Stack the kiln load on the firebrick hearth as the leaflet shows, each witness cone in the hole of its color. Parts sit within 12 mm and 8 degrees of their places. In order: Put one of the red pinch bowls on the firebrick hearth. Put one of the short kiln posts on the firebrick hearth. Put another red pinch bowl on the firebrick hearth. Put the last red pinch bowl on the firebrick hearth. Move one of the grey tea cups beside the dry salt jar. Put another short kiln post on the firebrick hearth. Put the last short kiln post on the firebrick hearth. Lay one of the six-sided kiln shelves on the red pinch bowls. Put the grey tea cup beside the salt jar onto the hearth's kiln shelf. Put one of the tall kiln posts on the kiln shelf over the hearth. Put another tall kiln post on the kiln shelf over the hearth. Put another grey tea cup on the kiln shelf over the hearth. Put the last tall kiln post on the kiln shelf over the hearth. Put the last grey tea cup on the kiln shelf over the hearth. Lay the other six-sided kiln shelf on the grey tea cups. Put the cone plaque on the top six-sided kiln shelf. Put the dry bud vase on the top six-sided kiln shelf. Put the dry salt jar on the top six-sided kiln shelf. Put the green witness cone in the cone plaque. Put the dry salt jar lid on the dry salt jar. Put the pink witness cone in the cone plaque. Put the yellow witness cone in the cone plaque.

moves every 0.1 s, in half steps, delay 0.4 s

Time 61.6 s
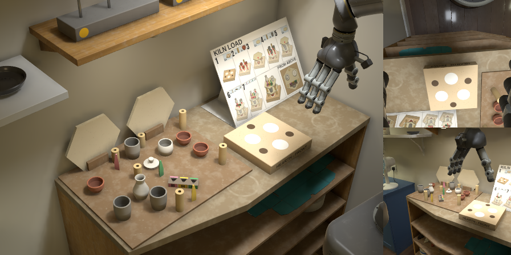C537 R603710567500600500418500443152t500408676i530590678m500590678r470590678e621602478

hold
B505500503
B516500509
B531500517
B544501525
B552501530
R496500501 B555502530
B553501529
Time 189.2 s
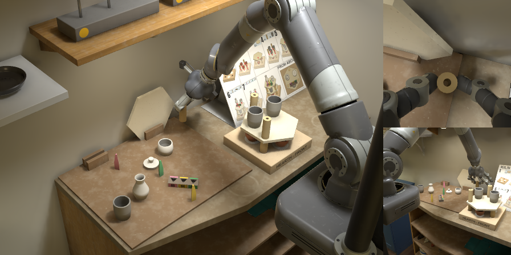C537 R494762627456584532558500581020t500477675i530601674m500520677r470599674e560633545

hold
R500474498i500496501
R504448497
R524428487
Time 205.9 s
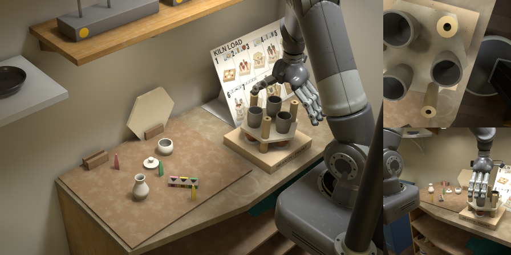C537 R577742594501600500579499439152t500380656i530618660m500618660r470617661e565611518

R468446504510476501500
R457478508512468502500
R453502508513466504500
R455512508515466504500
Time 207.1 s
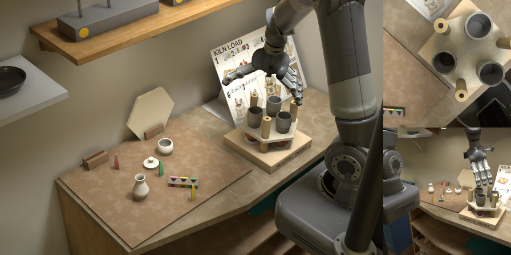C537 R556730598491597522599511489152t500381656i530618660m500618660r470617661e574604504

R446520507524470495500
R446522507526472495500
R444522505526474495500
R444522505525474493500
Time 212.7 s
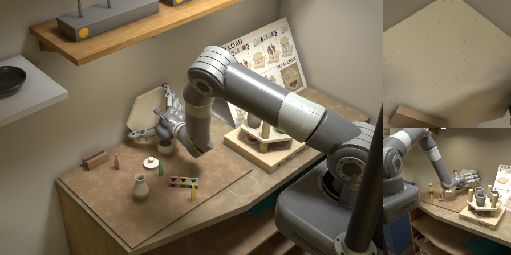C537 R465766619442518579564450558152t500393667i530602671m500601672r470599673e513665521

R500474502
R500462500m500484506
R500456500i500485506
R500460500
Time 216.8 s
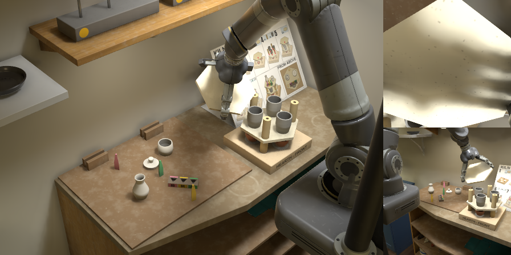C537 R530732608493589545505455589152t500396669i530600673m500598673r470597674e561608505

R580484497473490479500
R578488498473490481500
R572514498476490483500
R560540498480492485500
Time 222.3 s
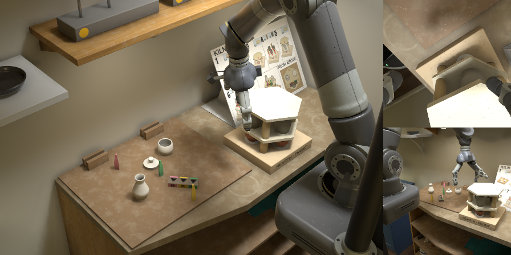C537 R539741585513599502491499600112t500428676i530625657m500563678r470623658e560611512

R422554446499508508500t500510500m500488500
R422552444499510508500t500510500m500489500
R424552446501510508500t500510500m500495500
R426550447501508506500t500511500m500496500
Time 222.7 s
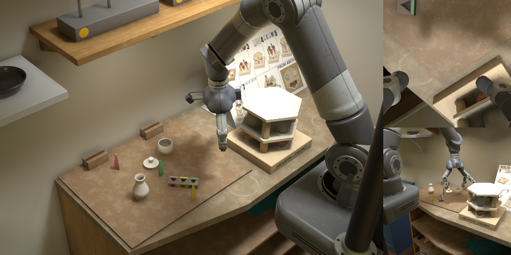C537 R520755571507600501500499600086t500438676i530625657m500547678r470623658e549616511

R440540458499508506500t500512500
R455530468499506506500t500512500
R478516485t500501500m500498500
Rt500506499i500498501m500487497r500499500
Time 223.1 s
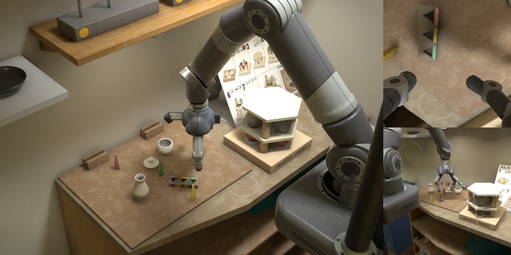C537 R503766558503600501507499600064t500449676i530625657m500536678r470623658e539622508

R500498500t500504500i500500499m500499500r500501498
Rt500505500i500501499
R500502500t500504500m500506501
R500522500r500505496
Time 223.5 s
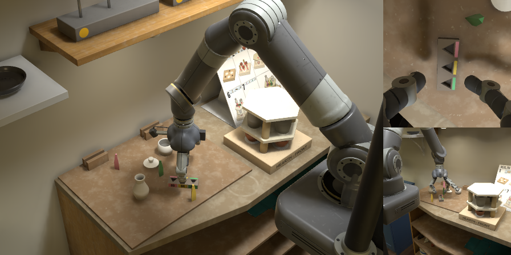C537 R494772553500600500511500599052t500458676i530625657m500533678r470623658e535625508

R500542500
R498552502
R500546502t500504500m500496500r500503497
R502528500t500505500
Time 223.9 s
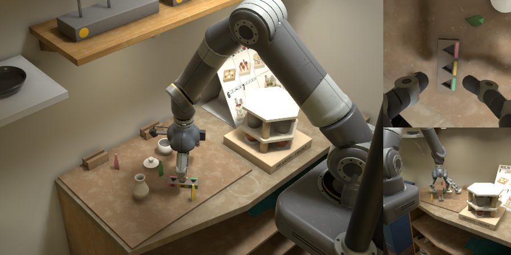C537 R494773553500600500511500599046t500463676i530625656m500533678r470619662e535626509

R500510498t500505500m500495500r500502498
R500502500t500505500m500496500
Rt500505500m500496500
Rt500505500m500496500
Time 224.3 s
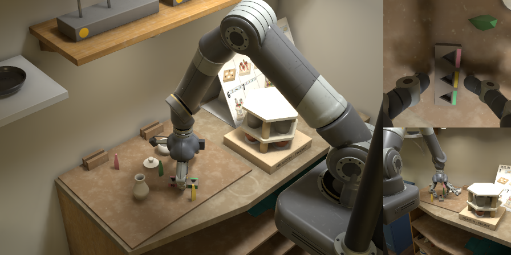C537 R494783553500600500511500599043t500466676i530625657m500532678r470622659e530631512

Rt500503499i500499501m500496499
Rt500505498i500494505m500491497r500499500
R500498500t500508498i500493506m500487496r500495504
R500482500i500493506r500493506
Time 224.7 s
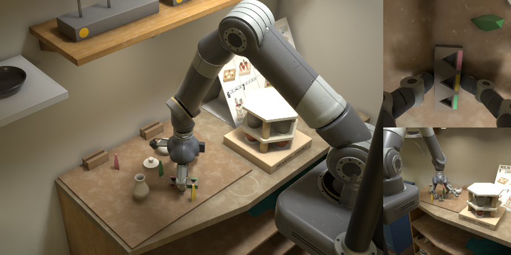C537 R494783553500600500511500599033t500471676i530625657m500527678r470621660e530631512

R500466500t500508498i500492506r500494504
R500458500i500492506m500488497r500495503
R500460500i500492506r500496503
R500476500i500492505r500492505
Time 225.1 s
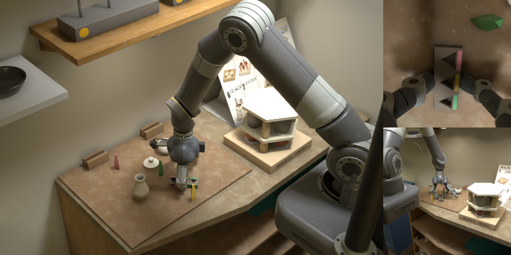C537 R494782553500600500511500599029t500472676i530619662m500525677r470614666e531631512

R502492500i500492505m500488496r500494504
Rr500498501
Ri500494503r500498501
R500496500
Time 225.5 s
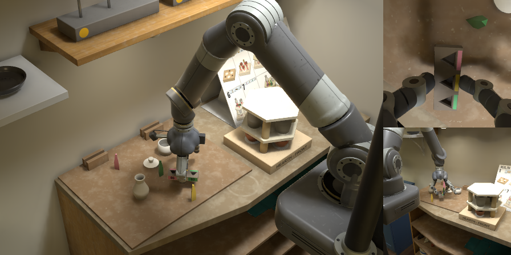C537 R494775553500600500511500599029t500472676i530610668m500525678r470610669e534627509

R500474500
R502448502i500496502r500497501
R511422505500496500500
R526410513500492500500i500496502r500497501
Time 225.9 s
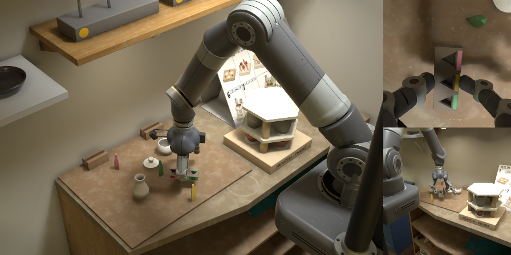C537 R494774553500600500511500599029t500472676i530601674m500525678r470604673e535626509

R548416526500486500500r500496502
R570430537500480498500r500495502
R583444545500476498500
R589456549500474498500
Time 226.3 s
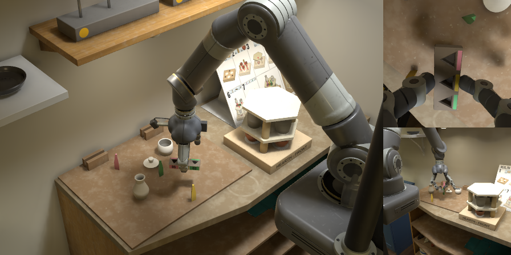C537 R496761554499600500509500600029t500472676i530598675m500525678r470601674e540620506

R593462550500472500500
R593462550500472500500
R591460548500474498500
R591462548500474498500
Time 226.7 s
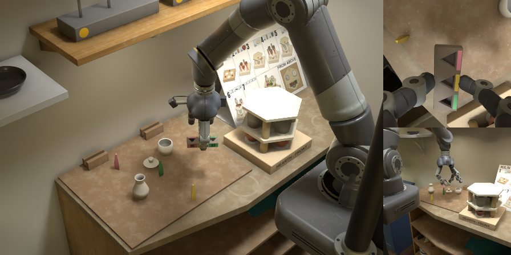C537 R511747562499600501493499600029t500472676i530596676m500525678r470595676e555611505

R589462549500472498500
R591462548500472498500
R592462550500474500500
R591462548500474500500
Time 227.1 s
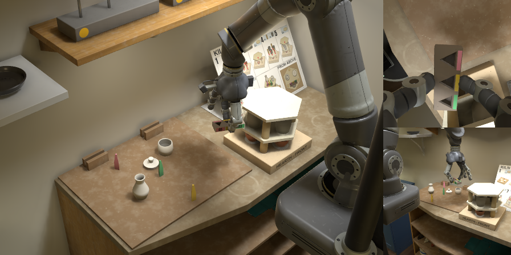C537 R534737574499600501470499595029t500472676i530596676m500525678r470595676e570606506

R591460548500472498500
R591466548500474498500
R585488547500476500500
R576514542500476500500
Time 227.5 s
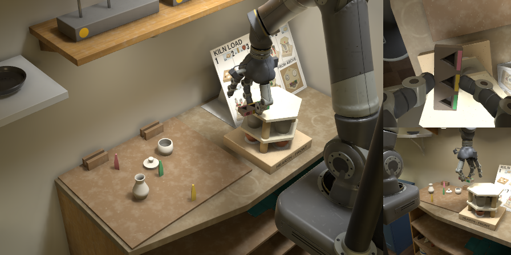C537 R554729585498600500451499587029t500472676i530596676m500525678r470595676e578604507

R548548526500486498500
R517572508502496498500
R500564500
R498540498t500506498i500499500m500491497
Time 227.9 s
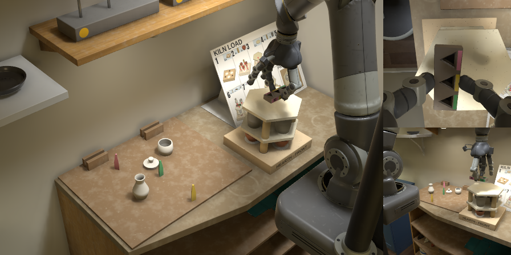C537 R573726595498600500435499576029t500472676i530596676m500525678r470595676e582605512

R500516498t500502499m500497499
R500502498500500500500t500499500i500501500m500501500
Rt500497500i500501500m500502500
Rt500496500m500503500
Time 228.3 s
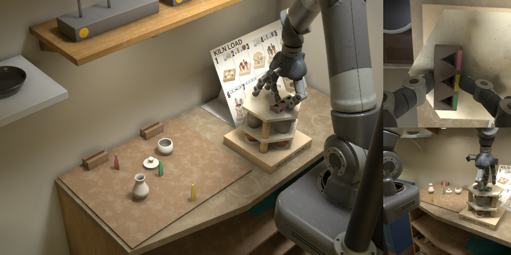C537 R575738597499600500433500574029t500472676i530596676m500525678r470595676e580608518

Rt500495500m500504500
Rt500493500i500514492m500506500r500514493
Rt500493500i500521487r500520489
Rt500494500i500520487r500522486
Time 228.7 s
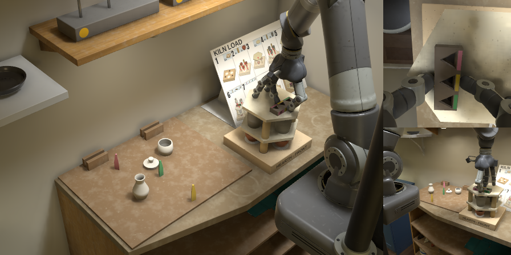C537 R575739596499600500433500574034t500470675i530596676m500527678r470595676e579608519

R500496500i500515489r500514490
R500476500t500500501i500509492r500510492
R494456497t500503500i500507494m500499500r500507494
R470452484t500502500i500503498m500496499r500503497
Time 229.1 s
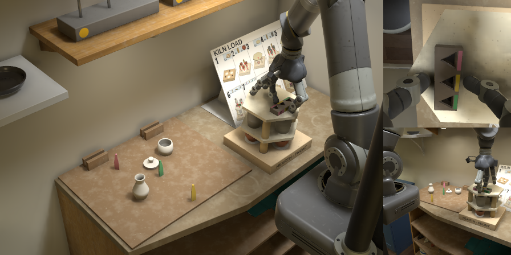C537 R575739596499600500433499574046t500463675i530614665m500533678r470614666e579608519

R439464470t500503500i500502498m500499500r500502498
R418490461500498500500t500503499i500499501m500496499r500500499
R411514455t500501500i500501499m500501500r500501499
R409526456i500504496
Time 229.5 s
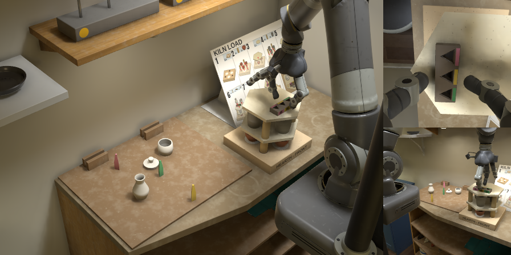C537 R573732595499600500433499574045t500463676i530625657m500532678r470624658e581606514

R409526456i500504497m500502501
R409526454500498500500i500503497
R409526454i500502498
R409526454
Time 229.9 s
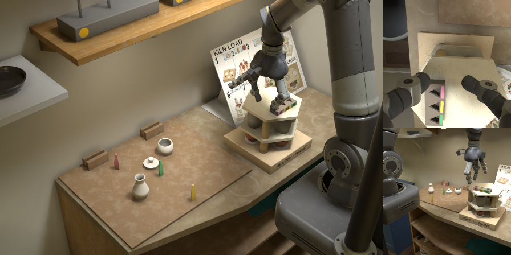C537 R554733586499600501433499574043t500465676i530622659m500531677r470625657e577605509

R407524454e457512494
R409524454
R409524454500498500500
R409526454
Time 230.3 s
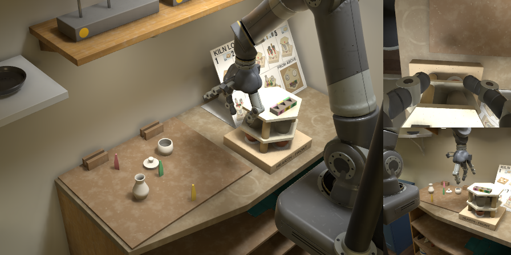C537 R536738577500600501432499573044t500465676i530625657m500532678r470625657e572606508

R409526454
R407524454
R409524454500498502500
R409526454
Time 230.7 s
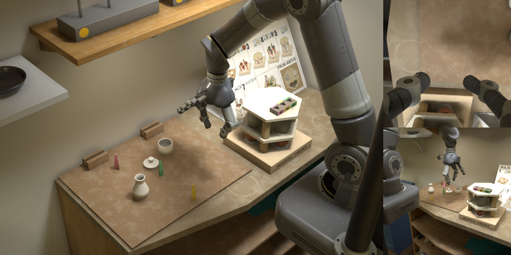C537 R516743566500600500432500573044t500465676i530625656m500532678r470625657e563608507

R409526454
R409526456
R409524456
R411524453498498502500
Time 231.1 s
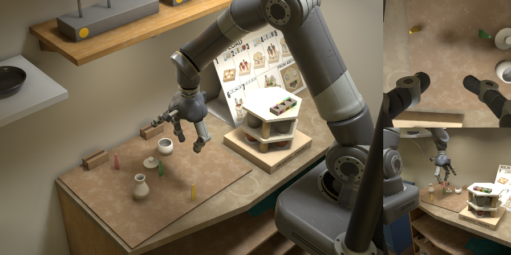C537 R496749556500600500431500572044t500465676i530625656m500532678r470625657e552613506

R415524455
R431520465
R448514475
R472506488
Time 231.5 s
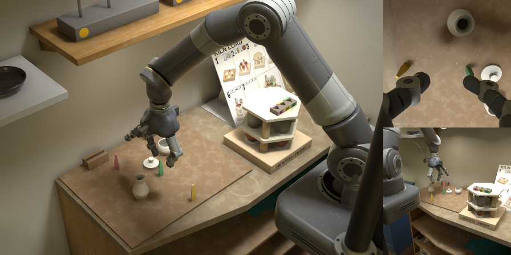C537 R476755546500600500431500572044t500465676i530625656m500532678r470625657e540620504

hold
hold
hold
R500522500t500503500m500498500
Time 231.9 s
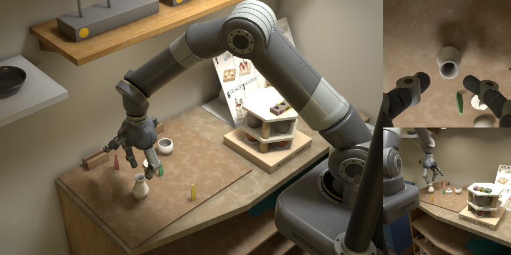C537 R462759538500600500430500572044t500465676i530625656m500532678r470625657e530627502

R500544500i500498502m500495499r500499501
R500552502i500499500m500498500r500500501
R500546502t500503500i500498501m500495499r500499501
R502528500i500501499m500497500r500499500
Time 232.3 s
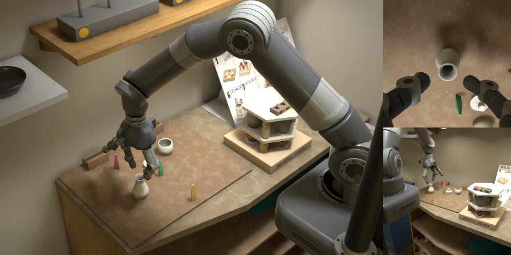C537 R462759538499600500430500572044t500465676i530625656m500532678r470625657e530628502

R500510500t500510500m500496500
R500502500t500504500m500496500r500503497
Rt500504500m500496500
Rt500504500m500496500
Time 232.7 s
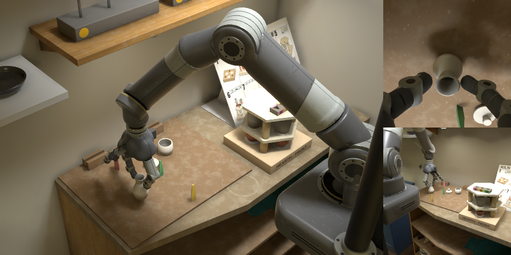C537 R462770539500600500430500572035t500469676i530623657m500527678r470622660e525633504

Rt500501500m500500501
Rt500505499i500497503m500493498r500503497
R500496500t500508497i500493506m500487495r500499501
R500482500t500511496i500493506m500483494r500495504
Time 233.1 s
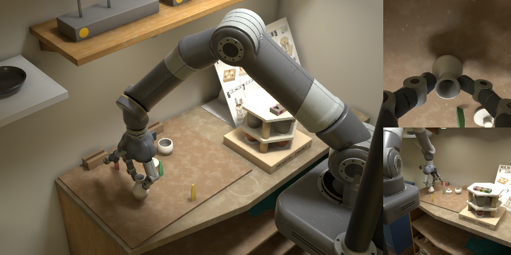C537 R462770539499600500430500572026t500474676i530625657m500523678r470620661e525633504

R500466500i500492506r500493505
R502458500t500511497i500492506r500492506
R502460500i500492506r500492505
R500476500500500498500t500510497i500492505r500492505
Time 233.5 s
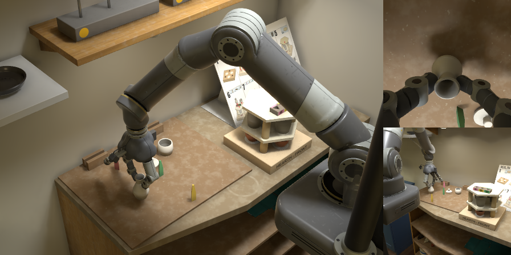C537 R462770539499600500430500572021t500476675i530621661m500521677r470619662e525633504

Ri500492505m500484494
Ri500492505r500493504
Ri500492505r500494503
R502496500
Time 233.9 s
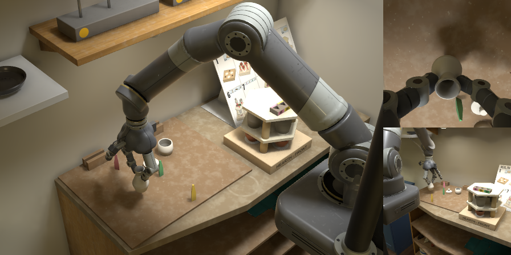C537 R462761539499600500430500572020t500477675i530610668m500521677r470607670e529629503

R500476500i500496502r500496502
R504454499r500496502
R526436497
R552430493i500498501r500497501
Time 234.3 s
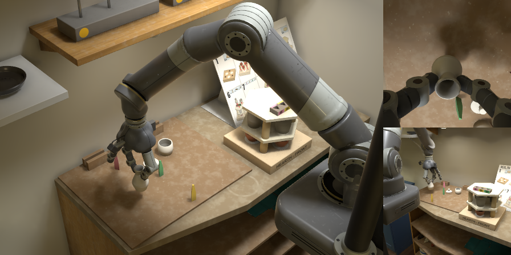C537 R462761539500600500430500572020t500477675i530602674m500521677r470601674e529629503

R575440488
R591456486
R597466487500502500500
R598468493
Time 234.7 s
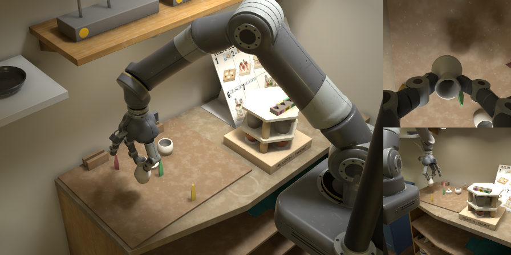C537 R467749538499600500430500572020t500477675i530599675m500521677r470596676e537621500

R598468507
R596468521
R592472538500502498500
R588474551
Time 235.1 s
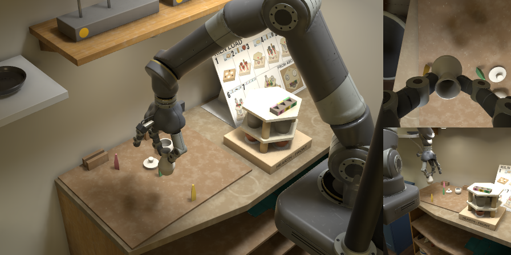C537 R488740535498600500431499572020t500477675i530597676m500521677r470595676e555609496

R581474562
R574476569
R570478573
R567480578502502500500
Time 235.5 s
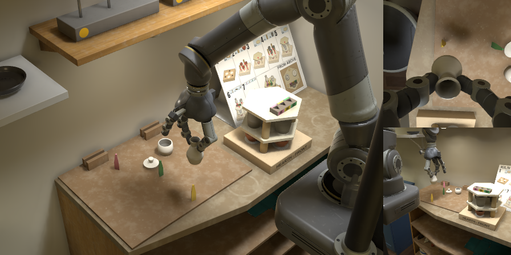C537 R508734543498600500432498573020t500477675i530597676m500521677r470595676e570603494

R563482580
R560482583
R558482585
R558482585
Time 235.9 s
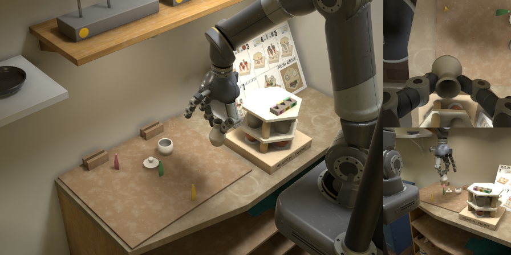C537 R523729559498600501432498573020t500477675i530597676m500521677r470595676e576602496

R558482585e486510530
R558482585
R556482585500502500500
R556486583
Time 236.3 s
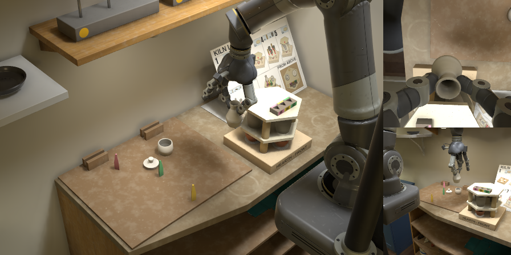C537 R536725577498600501432498573020t500477675i530597676m500521677r470595676e576603502

R548502568
R533518548
R515526524
R505526505t500507498m500488496r500499500
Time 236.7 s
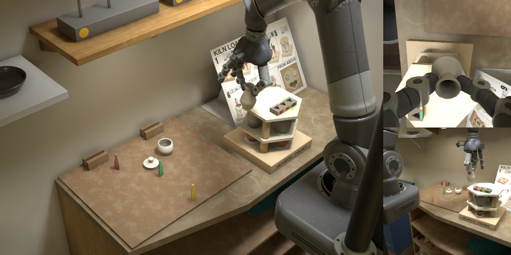C537 R549721596498600500433498574020t500477675i530597676m500521677r470595676e573606511

R500516498t500502499m500496499
R500504498t500499500m500501500r500501500
Rt500498500m500502500r500501500
R500500500t500497500m500503500
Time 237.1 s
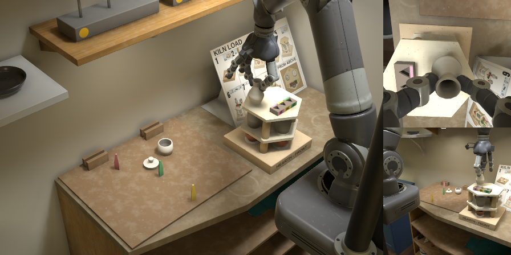C537 R553725603498600500433499574020t500477675i530597676m500521677r470595676e571609517

Rt500496500m500504500
Rt500491500i500513492m500509500r500514492
Ri500517490r500519489
Ri500516490r500520488
Ri500515489r500516489
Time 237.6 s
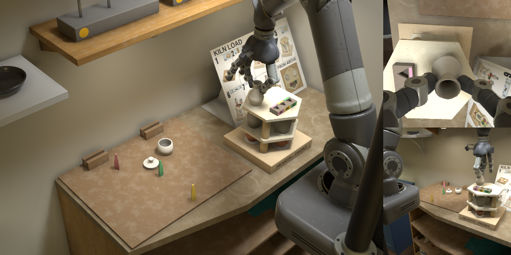C537 R553726603498600501433498574026t500474675i530597676m500524678r470596676e571609517

R500496500t500498500i500511491r500510492
R500476500i500508493r500506495
R495458495502498500500t500495500i500504496m500505500r500503497
R480472470504492497500t500489500i500502498m500511500r500503497
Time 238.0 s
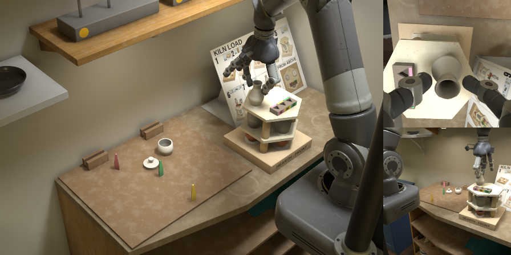C537 R553726603498600501433498574041t500467675i530612667m500532678r470613666e571609517

R463504447503484496500r500503497
R449538436505480495500r500504496
R445560439505480495500
R440570447505480495500i500501500
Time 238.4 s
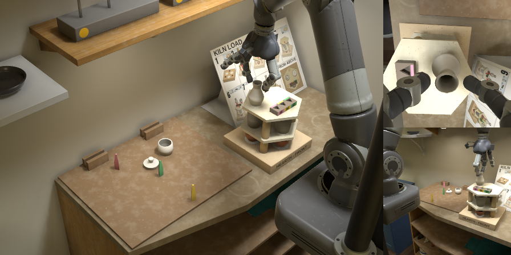C537 R553721603498600501432498574045t500465676i530623658m500533678r470622659e572608515

R430570461505480495500
R418566475505480495500r500503497
R414562487506482497500
R411558498506482497500r500504496
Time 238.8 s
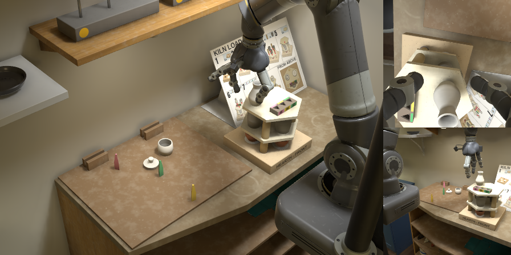C537 R542730588501600506422498562064t500455675i530624657m500543678r470622660e570606508

R410556506506482497500
R407554511506484497500r500503497
R405552515506486499500
R405550517504486499500
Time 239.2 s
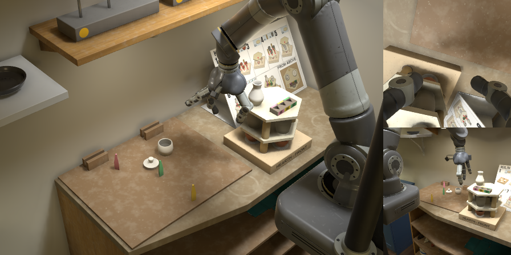C537 R524744584504599510414498550064t500455675i530625657m500543678r470621660e557613512

R408548520504484499500r500503497e434560517
R408548522506486499500e435564513
R412544524506488499500r500503497
R428534520504488499500r500503497
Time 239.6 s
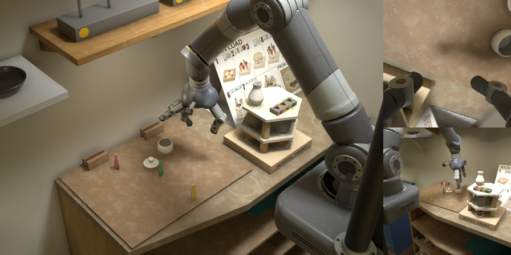C537 R503756586505599514408499540065t500455675i530625657m500543678r470620661e542624518

R448524517504492499500r500503497
R473512510502496502500r500503497
R492502503r500503497
hold
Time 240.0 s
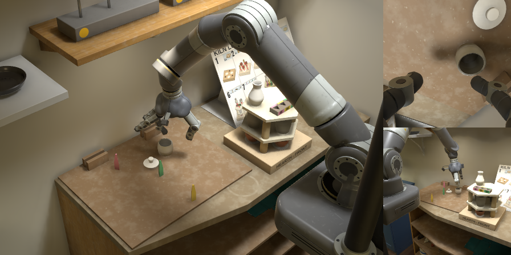C537 R486766590506598517405500531065t500455675i530625657m500543678r470619662e531635520

hold
R500522500r500509492
R500544502t500503500i500498501m500495500r500508493
R500554502t500502500i500499500m500498500r500508493
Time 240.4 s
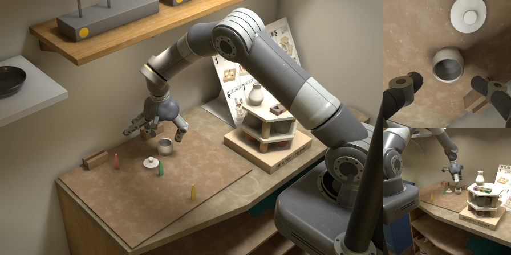C537 R478769592505598518404500527065t500455675i530625657m500543678r470616664e528641522

R500546502t500503500i500499501m500496500r500505495
R500528500t500503500i500502499r500505495
Rt500505500m500495500
R500500500
